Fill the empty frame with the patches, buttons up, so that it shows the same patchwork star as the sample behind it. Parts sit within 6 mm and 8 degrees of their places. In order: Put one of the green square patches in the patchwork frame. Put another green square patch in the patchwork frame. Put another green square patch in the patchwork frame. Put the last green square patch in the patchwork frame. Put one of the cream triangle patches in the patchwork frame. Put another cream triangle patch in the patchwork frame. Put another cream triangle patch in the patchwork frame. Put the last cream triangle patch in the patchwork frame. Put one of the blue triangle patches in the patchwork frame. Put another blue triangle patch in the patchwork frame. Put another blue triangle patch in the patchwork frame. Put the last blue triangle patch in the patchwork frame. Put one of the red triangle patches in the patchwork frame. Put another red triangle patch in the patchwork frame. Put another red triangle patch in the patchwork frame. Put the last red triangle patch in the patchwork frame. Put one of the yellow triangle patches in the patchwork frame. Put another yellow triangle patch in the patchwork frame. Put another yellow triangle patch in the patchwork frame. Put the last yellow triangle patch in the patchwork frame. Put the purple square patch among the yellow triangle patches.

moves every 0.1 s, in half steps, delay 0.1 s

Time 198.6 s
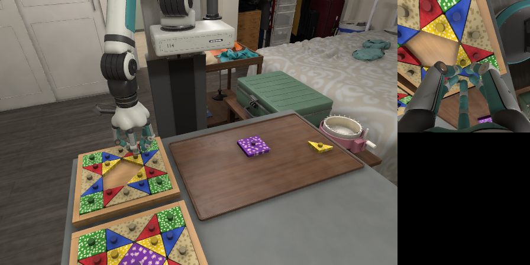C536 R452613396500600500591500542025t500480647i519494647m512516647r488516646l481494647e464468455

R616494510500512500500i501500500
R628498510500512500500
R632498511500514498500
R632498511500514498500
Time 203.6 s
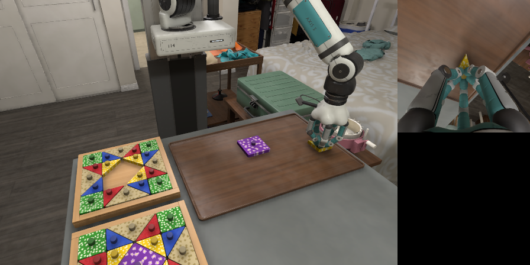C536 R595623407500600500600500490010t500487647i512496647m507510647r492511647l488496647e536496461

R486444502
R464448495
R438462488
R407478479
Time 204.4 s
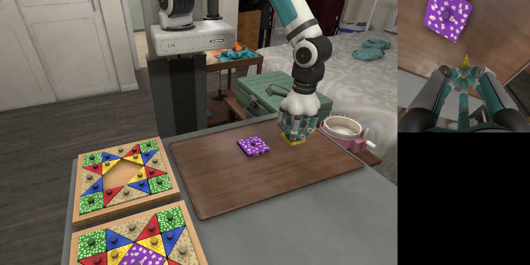C536 R561612399501600500599499490009t500488647i512496647m507510647r492511647l488496647e518478458

R367498471
R367498473
R367498471
R367498471
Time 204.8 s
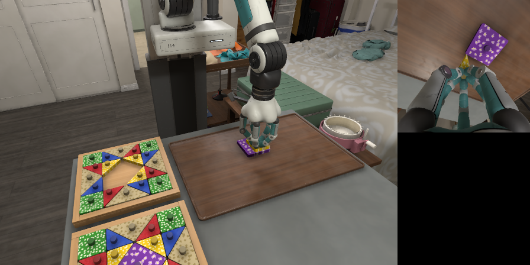C536 R535612393501600500599499490009t500488647i512496647m507510647r492511647l488496647e507474456

R367498471m496493496
R367498471500502502500
R367498471
R367498471
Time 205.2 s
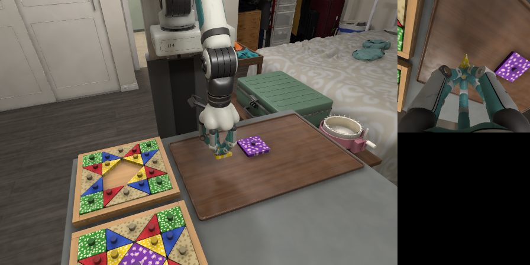C536 R503612385500600500599500489009t500488647i512496647m507510647r492511647l488496647e489472451

R367498471
R367498471
R367498471
R369498471498502500500
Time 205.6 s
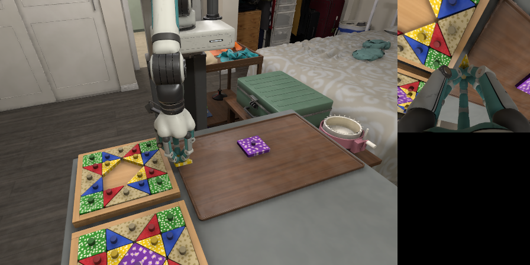C536 R473612379500600501599500489009t500488647i512496647m507510647r492511647l488496647e474474448

R369498471
R369502471
R373506474
R391510478
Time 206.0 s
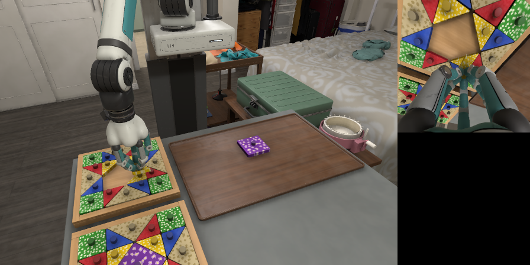C536 R445612372501600500599499488009t500488647i512496647m507510647r492511647l488496647e460480445

R415512483500502502500
R446510488
R474508495
R492502500
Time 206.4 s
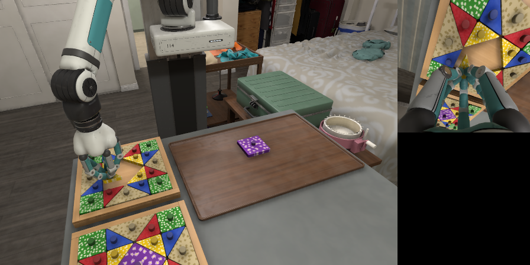C536 R431615369501600500599499487009t500488647i512496647m507510647r492511647l488496647e453486443

hold
hold
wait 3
R504498502
hold
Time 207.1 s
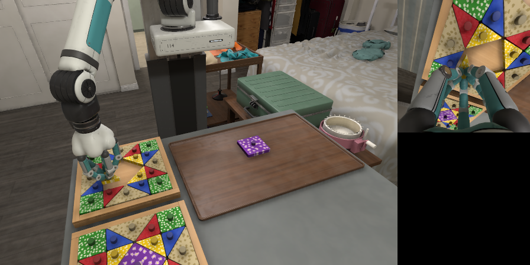C536 R431615369500600500599500487009t500488647i512496647m507510647r492511647l488496647e453486443

hold
R502498502
hold
R500500502
R500506502i493502496m495494496r504493495
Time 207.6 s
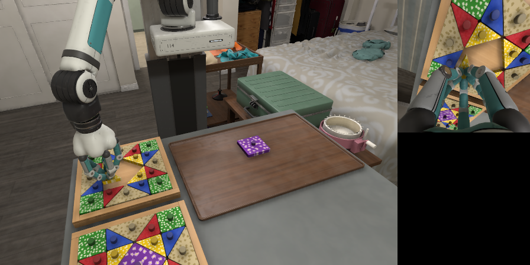C536 R432615369500600500599500487009t500488647i512496647m507510647r492511647l488496647e454486443

R500514502
R500520502
R500524502
R500520500
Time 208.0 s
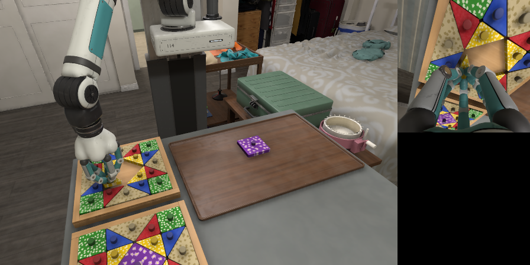C536 R432619369500600500599500487009t500488647i512496647m507510647r492510646l488496647e453488442

R498514498t500504497i494502497m496495497r503494497l507502496
R498508498t500502499i498501499m499498499r501498499l503501499
Rt500499500i501500500m500501500r500501500l499500500
R500500502
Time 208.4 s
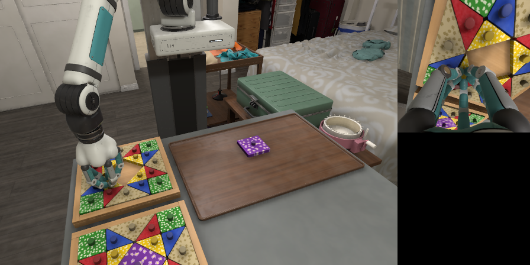C536 R431623368500600500599500487010t500487647i513496647m508510647r492511646l488496647e453491441

Rt500499500i501500500m500501500r499501500l499500500
Rt500499500m501501500l499500500
Rt500497500i503499500m502502500r498502500l497499500
Rt500496500i503499500m503503500r498503500l496499500
Rr498502500l496499500
Ri502499500m501502500r499501500l498499500
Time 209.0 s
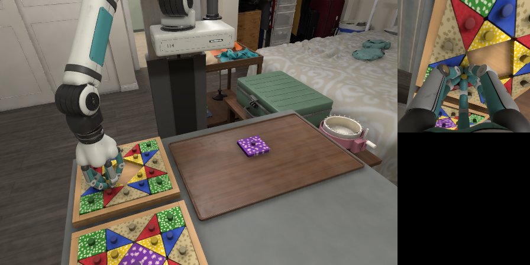C536 R431623368500600500599500487018t500483647i516495647m510513647r490514646l484495647e453491441

R502490502
R502478502m500500499
R504466502
R508460504t500499500i501499500m501501500r500501500l499500500
